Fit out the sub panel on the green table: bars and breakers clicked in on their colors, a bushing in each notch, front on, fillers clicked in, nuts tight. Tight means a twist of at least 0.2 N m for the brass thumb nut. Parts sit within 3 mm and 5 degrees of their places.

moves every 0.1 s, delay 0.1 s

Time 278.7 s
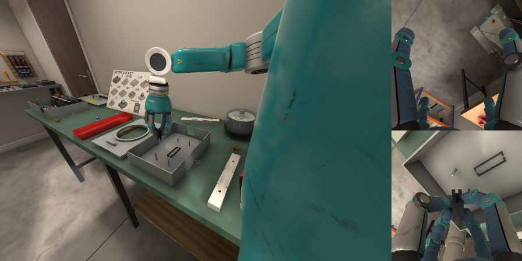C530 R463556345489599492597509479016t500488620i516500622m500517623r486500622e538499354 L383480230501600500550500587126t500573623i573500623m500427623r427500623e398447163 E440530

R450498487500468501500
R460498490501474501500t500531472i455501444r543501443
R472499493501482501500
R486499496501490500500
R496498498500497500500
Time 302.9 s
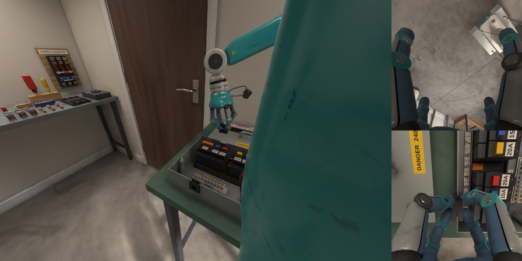C530 R528555355523596487406519472015t500488621i516500622m500516622r485500622e580472351 L383479230501600500550500587126t500573623i573500623m500427623r427500623e398447163 E440530

R501501499
R503509498500500502500
R505517497500499503500
R504520498
R501517499501499501500
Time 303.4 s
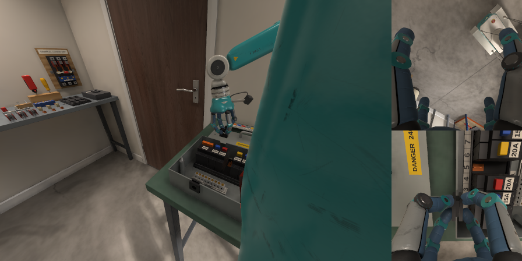C530 R529562354521597487406516471015t500488621i516500622m500516622r485500622e581475351 L383479230501600500550500587126t500573623i573500623m500427623r427500623e398447163 E440530

R500509500
R500502500i455501446m499455444r544501446
Ri455501447m499455444r544501447
Ri455501447m499455444r544501447
Ri455501447m499455444r544501447
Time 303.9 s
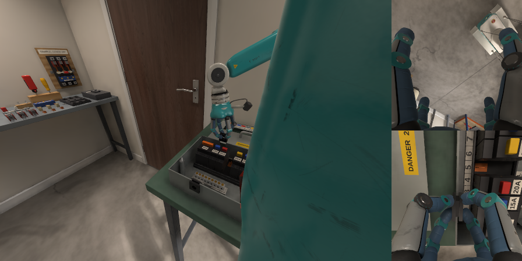C530 R529564354520597488406516471015t500488621i516500622m500516622r485500622e581478350 L383479230501600500550500587126t500573623i573500623m500427623r427500623e398447163 E440530

Ri455501447m499455444r544501447
Rt499535467i455501447m499455444r544501447
R500499500t499535467i455501447m499455444r544501447
Rt499535467i455501447m499455444r544501447
Rt499535467i455501447m499455443r544501446
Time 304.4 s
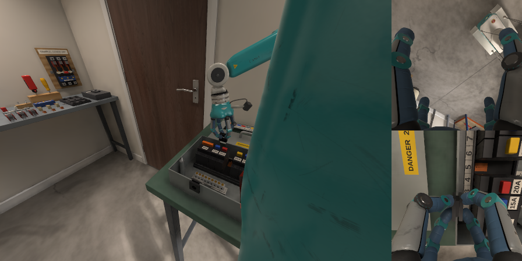C530 R529564354520597488406516471015t500488621i516500622m500516622r485500622e581478350 L383479230501600500550500587126t500573623i573500623m500427623r427500623e398447163 E440530

Rt499535467i455501447m499455443r544501446
Rt499535467i455501447m499455443r544501446
R501500500t499535467i455501447m499455444r544501446
R502502500t499535467i455501447m499455444r544501446
R502503500t499535467i455501447m499455443r544501446
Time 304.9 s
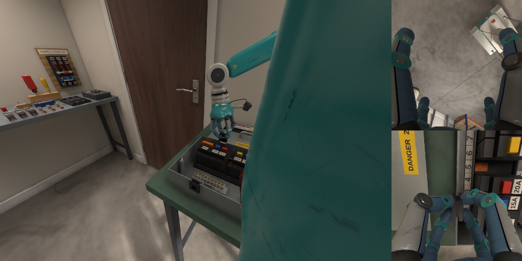C530 R529565354520597488406516471015t500488621i516500622m500516622r485500622e581478350 L383479230501600500550500587126t500573623i573500623m500427623r427500623e398447163 E440530

R501502499t499535467i455502447m499455443r544501446
R500501498t499535467i455502447m499455443r544501446
R499501498t499535467i455502447m499455444r544502446
R500502498t499535467i455502447m499455444r544502446
R500502500t499535467i455502447m499455443r544502446
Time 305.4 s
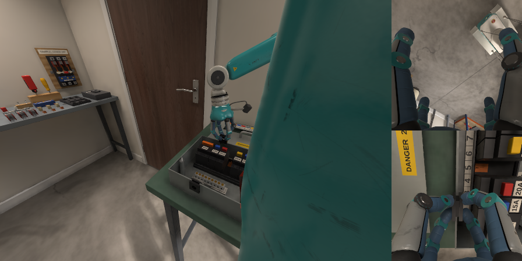C530 R529566354520597488406516471015t500488621i516500622m500516622r485500622e581479350 L383479230501600500550500587126t500573623i573500623m500427623r427500623e398447163 E440530

R501502500t499535467i455502447m499455443r544502445
Rt499535467i455502447m499455443r544502445
Rt499535468i455502448m499455444r544502446
Rt499535468i455502448m499455444r544502446
Rt499535468i455502448m499455444r544502446
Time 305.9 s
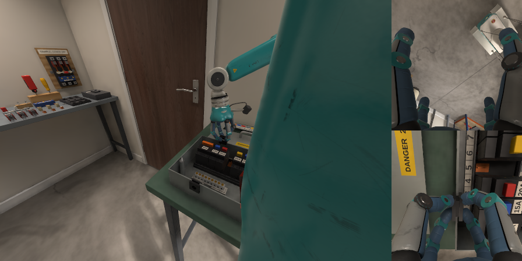C530 R529567354520597488406516471015t500488621i516500622m500516622r485500622e581480350 L383479230501600500550500587126t500573623i573500623m500427623r427500623e398447163 E440530

R501503500i455502447m499455443r544502445
R501510500i455502447m499455443r544502445
R500514500t499535468i455502448m499455444r544502446
R500514500t499534468i455502448m499455444r544502446
R500510500t499534468i455502447m499455443r544502445
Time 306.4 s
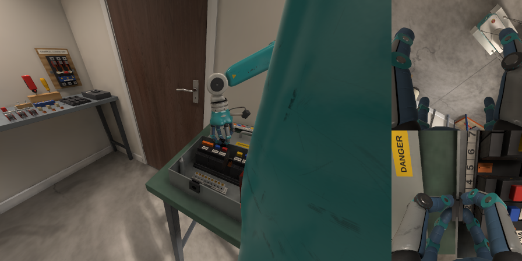C530 R529573354520597488406516471015t500488621i516500622m500516622r485500622e580485350 L383479230501600500550500587126t500573623i573500623m500427623r427500623e398447163 E440530

R501504499t499534468i455502448m499455443r544502445
R501501499500500500500t499534469i455502448m499455444r542502451
Rt499534469i455502448m499455444r541502452
Rt499534469i455502448m499455444r541502452
R501501500500500500500t500520487i469502479m499468477r527502480
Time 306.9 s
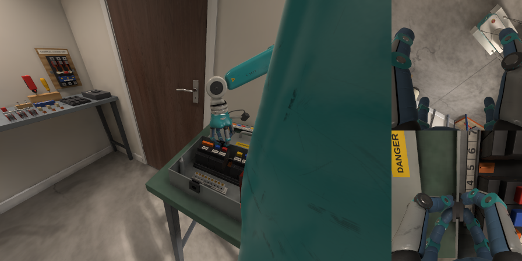C530 R529574354521597488406516471015t500488621i516500622m500516622r488500621e580486350 L383479230501600500550500587126t500573623i573500623m500427623r427500623e398447163 E440530

Rt500501500i499500500m500499500r501500500
Rt500499500i501500500m500501500r499500500
Rt500498500i502500500m500503500r498500500
R501502499t500497499i502500499m500503499r498500499
Rt500494500i504500500m500505500r494500500
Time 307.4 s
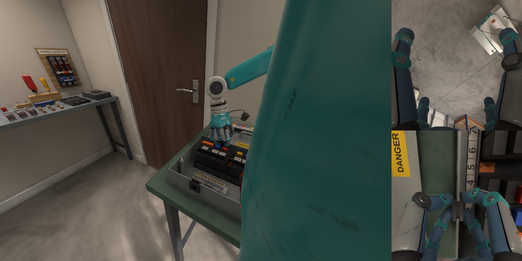C530 R529574354521597487406516471022t500484622i520500623m500520622r484500621e580486350 L383479230501600500550500587126t500573623i573500623m500427623r427500623e398447163 E440530

R501500499t500492501i505500500m500506500r492500501
Rt500492502i505500501m500505501r491500502
Rt500496501i502500500m500502500r495500501
Rm500500501r498500501
R501491500
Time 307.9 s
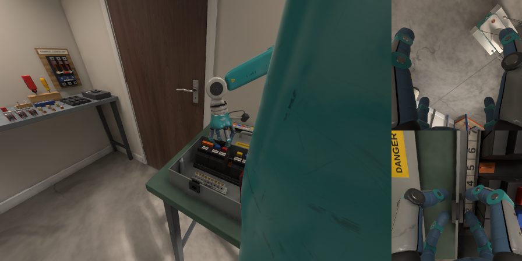C530 R529574354521597487406516471035t500476623i524500623m500525623r476500623e580486350 L383479230501600500550500587126t500573623i573500623m500427623r427500623e398447163 E440530

R501479500
R500470506500497501500
R497467519500492502500
R495474533500487504500
R493487544499483506500
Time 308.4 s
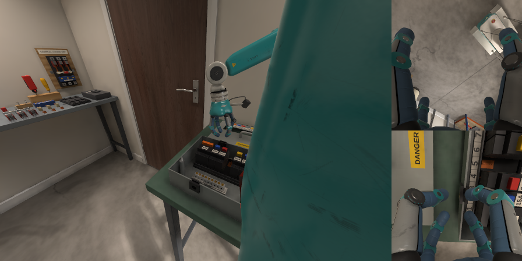C530 R528561362519598490409513461034t500476623i524500623m500524623r476500623e580476351 L383479230501600500550500587126t500573623i573500623m500427623r427500623e398447163 E440530

R493496550500480507500
R493499550501479507500
R492499550502480506500
R492499550502480506500
R493499550502479507500
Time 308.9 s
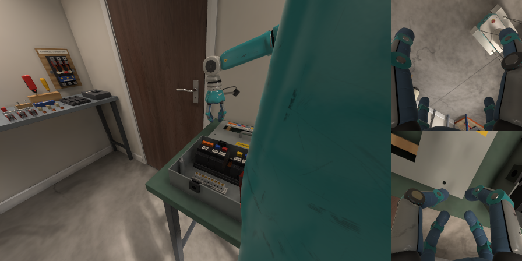C530 R524560386511599495425504433034t500476623i523500623m500524623r476500623e576481352 L383479230501600500550500587126t500573623i573500623m500427623r427500623e398447163 E440530

R493499550503480507500
R494499543503483506500
R496499532503487505500
R498498519502491503500
R500498508
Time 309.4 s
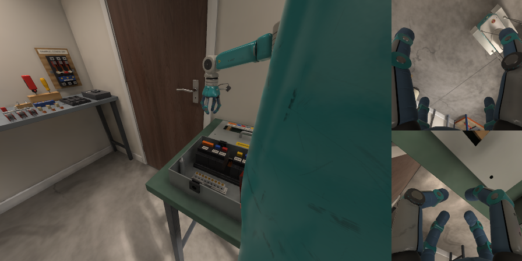C530 R520561408501600500449500414034t500476623i524500623m500524623r476500623e566489355 L383479230501600500550500587126t500573623i573500623m500427623r427500623e399447163 E440530

hold
hold
hold
B493500500
B481500501
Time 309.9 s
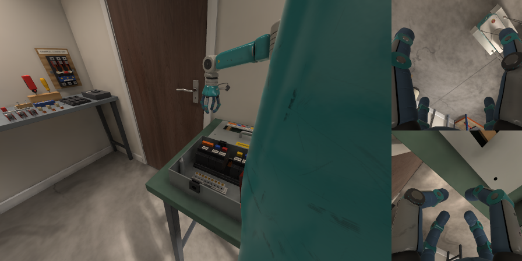C530 R520561409501600500450500413034t500476623i523500623m500524623r476500623e565489354 L383480230501600499550500587126t500573623i573500623m500427623r427500623e399446163 E440530

B467500498
B456501494
B448502493
B442502494
B438502495
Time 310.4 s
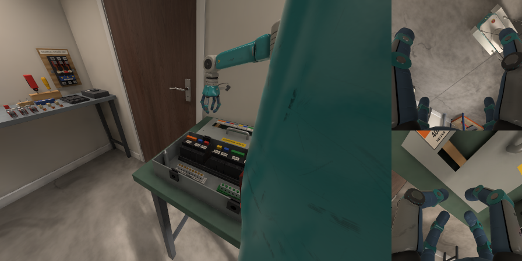C530 R520561409500600500450500413034t500476623i523500623m500524623r476500623e565489355 L383479230501600500550500587126t500573623i573500623m500427623r427500623e399446163 E440530

R501498499 B439502497
B443502498
B450502499
B461502499
B473502500
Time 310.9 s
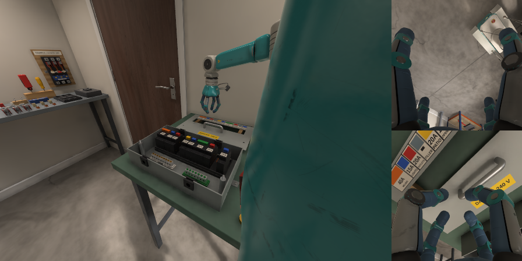C530 R520560410500600500450500413034t500476623i523500623m500524623r476500623e563489355 L383479230501600500550500587126t500573623i573500623m500427623r427500623e398447163 E440530

B486502501
hold
hold
hold
hold
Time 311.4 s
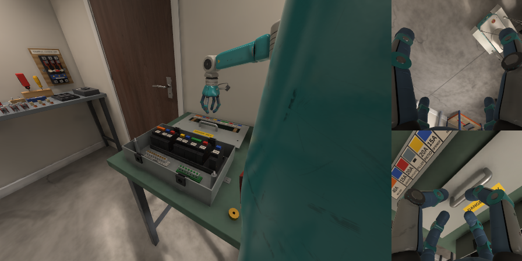C530 R520561410500600500450500413034t500476623i523500623m500524623r476500623e564489355 L383479230501600500550500587126t500573623i573500623m500427623r427500623e399447163 E440530

R503509498t500497500i503500500m500503499r497500500 B500500500
R504520497t500488500i512500500m500511499r489500500
R504523496t500480500i520500500m500519500r481500500
R503518498t500475500i526500500m500526500r474500500
R502509498t500473500i528500500m500529500r471500500
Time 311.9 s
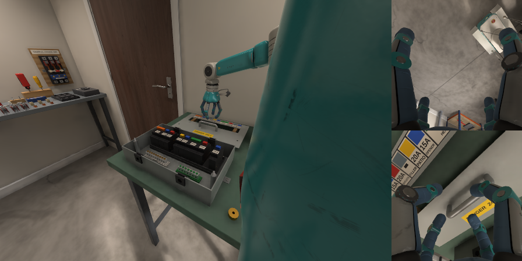C530 R521568408500600500450500413059t500463623i536500623m500535623r465500623e564492354 L383479230501600500550500587126t500573623i573500623m500427623r427500623e399447163 E440530

Rt500473500i529500500m500530500r470500500
Rt500478500i525500500m500525499r475500499
R501499500t500486499m500516499
hold
Rt500507501i509500496m500509496r491500496
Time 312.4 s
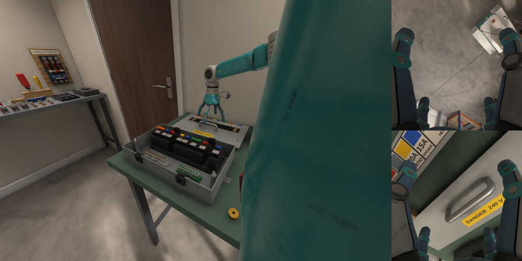C530 R522570408500600500450500413126t500429623i573500623m500573623r428500623e563494354 L383479230501600500550500587126t500573623i573500623m500427623r427500623e399447163 E440530

Rt500536503i516500491m500516491r484500491
Rt500545503
Rt500546498
Rt500539492r495500497
Rt500536488
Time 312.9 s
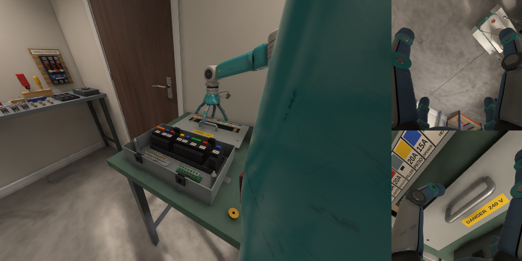C530 R522570408500600500450500413093t500481624i588500615m500588614r412500614e563494354 L383479230501600500550500587126t500573623i573500623m500427623r427500623e398447163 E440530

Rt500526489
hold
hold
hold
hold
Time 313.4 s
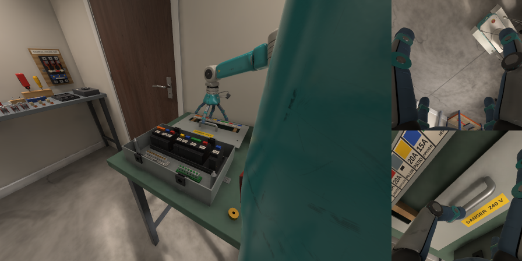C530 R521570408500600500450500413068t500507613i588500614m500588614r411500614e563494354 L383479230501600500550500587126t500573623i573500623m500427623r427500623e399447163 E440530

R501508499
R501517499
R500522499500500499500
R500521499
R498518495
